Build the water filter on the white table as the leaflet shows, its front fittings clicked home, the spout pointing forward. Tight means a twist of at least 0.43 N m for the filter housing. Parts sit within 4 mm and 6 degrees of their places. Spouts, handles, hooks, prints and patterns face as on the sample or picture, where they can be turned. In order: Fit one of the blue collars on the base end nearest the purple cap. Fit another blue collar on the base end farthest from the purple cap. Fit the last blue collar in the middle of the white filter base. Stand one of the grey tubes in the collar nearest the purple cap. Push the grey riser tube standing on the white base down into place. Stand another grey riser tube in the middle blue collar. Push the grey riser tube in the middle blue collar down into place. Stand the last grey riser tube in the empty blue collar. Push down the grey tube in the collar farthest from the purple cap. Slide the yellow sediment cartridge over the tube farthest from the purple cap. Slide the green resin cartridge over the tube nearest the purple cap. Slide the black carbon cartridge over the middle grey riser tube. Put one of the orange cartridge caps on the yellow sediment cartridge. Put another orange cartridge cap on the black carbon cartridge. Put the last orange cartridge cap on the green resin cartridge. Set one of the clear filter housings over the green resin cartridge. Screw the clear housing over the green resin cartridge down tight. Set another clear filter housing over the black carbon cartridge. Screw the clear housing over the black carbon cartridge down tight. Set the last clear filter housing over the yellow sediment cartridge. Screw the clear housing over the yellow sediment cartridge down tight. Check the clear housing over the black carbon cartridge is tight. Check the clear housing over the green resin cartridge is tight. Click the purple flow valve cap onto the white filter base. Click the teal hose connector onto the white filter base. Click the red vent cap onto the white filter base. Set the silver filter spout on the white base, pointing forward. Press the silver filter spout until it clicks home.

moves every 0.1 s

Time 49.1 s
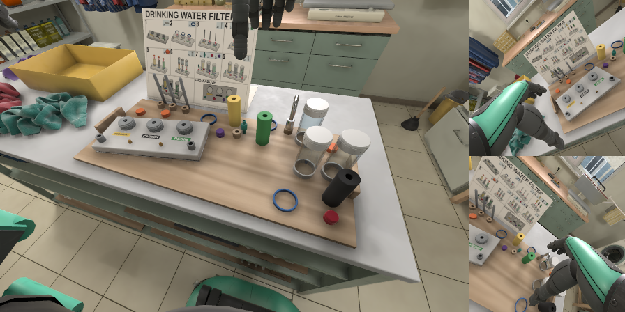C550 R505521322500600500527500596096t515488623i521606624m504606625r487607622l472604602e576492267 L398517327500600501474501403096t515512623i521394624m504394625r487393622l472396602e374516237 E516542

hold
R500497499 L500497499
R500490499e499493499 L500490498e498494500
R500482498501500500500e498485497 L500482498501500500500e497487500
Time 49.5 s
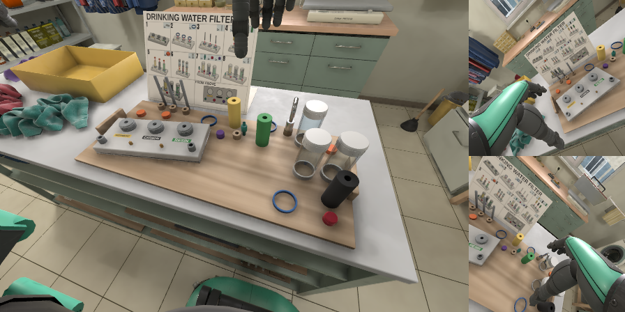C550 R505521322500600500527500596096t515488623i521606624m504606625r487607622l472604602e576494268 L398516327501600501474501403096t515512623i521394624m504394625r487393622l472396602e374518238 E516542

R499475498e498479495 L499476498e497481501
R500473498e497478495 L499473498e497480506
R500474500e497477495 L501474500e498479505
R500479501e498479496 L501479502e498479502
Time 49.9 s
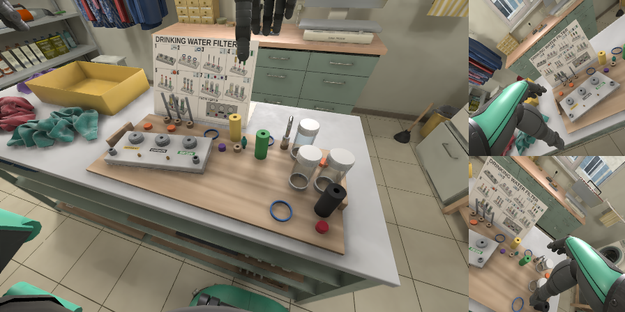C547 R506520326500600501527500596096t515488623i521606624m504606625r487607622l472604602e576495270 L400516332501600501474501404096t515512623i521394624m504394625r487393622l472396602e374520244 E516542

R500480501e498480496 L500479501e498480502
R500480501e498480496 L500479500e498480501
R500481500e499480496 L501481500e499480501
R501482500e499481497 L501482501e499481501
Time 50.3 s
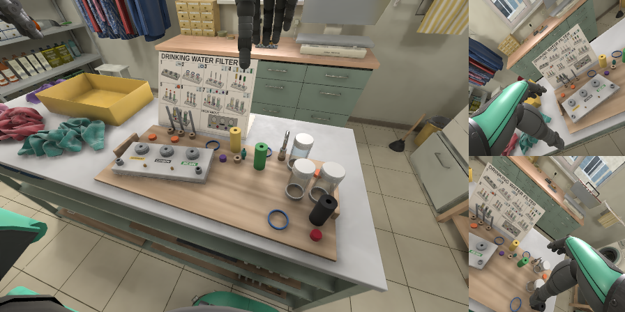C545 R507522330500600500527500596096t515488623i521606624m504606625r487607622l472604602e576496271 L401518335501600501474501404096t515512623i521394624m504394625r487393622l472396602e374522248 E516542

R501482501e499482498 L500482501e499481501
R501486501499500500500e500483498 L500486501e499480498
R500493501e500489500 L501492501499500500500e499484496
L501498501e500492498
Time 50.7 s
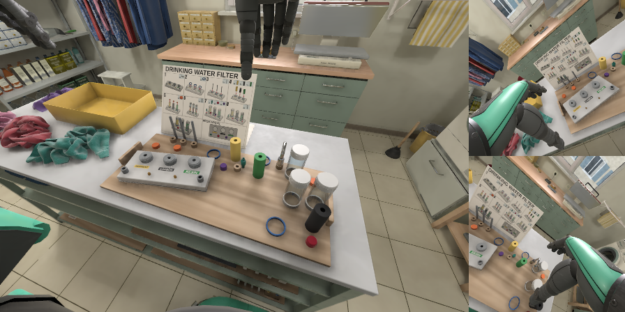C544 R508525332500600499528501596096t515488623i521606624m504606625r487607622l472604602e576498273 L402521338501600500474500404096t515512623i521394624m504394625r487393622l472396602e374522250 E516542

hold
L500500500
hold
hold
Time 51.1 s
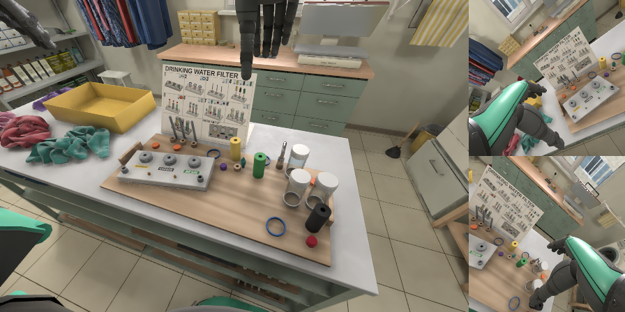C544 R508525332500600499528501596096t515488623i521606624m504606625r487607622l472604602e576498273 L401521338501600500474500404096t515512623i521394624m504394625r487393622l472396602e374521249 E516542

B500503499
B500512496
B499523493
R495500502 B499532490
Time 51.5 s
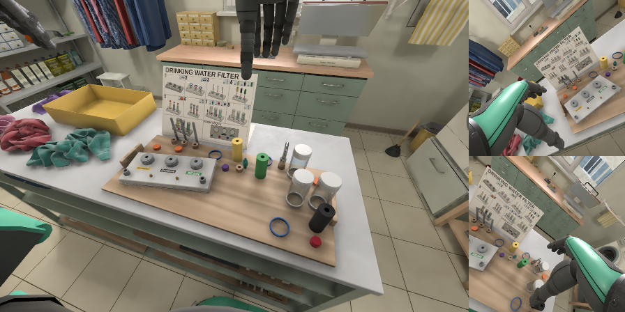C544 R508525332499600500528500596096t515488623i521606624m504606625r487607622l472604602e576498273 L401520338500600501474500404096t515512623i521394624m504394625r487393622l472396602e374521249 E516542

B499538489
B500541488
B500540488
B500535489
